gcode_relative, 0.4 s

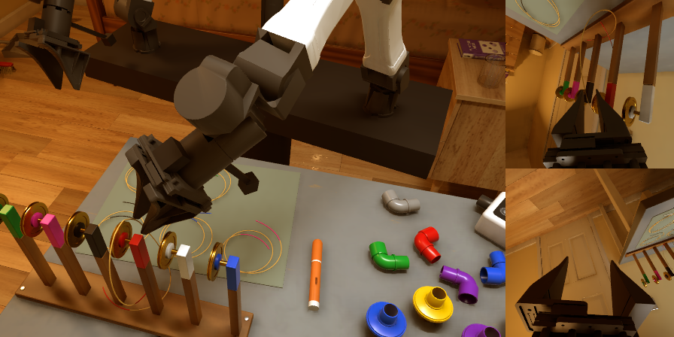R 307 -325 884, 68 16 -72, 14 93 34, 75. L 590 104 966, 65 -57 -51, 52 82 -25, 22. Camera 844 380 1399, -65 -31 -70, -44 90 0

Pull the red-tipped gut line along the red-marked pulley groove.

T2 G91 G1 X-24.5 Y13.3 Z28.1 A2.5 B-0.8 C1.2 S35.0
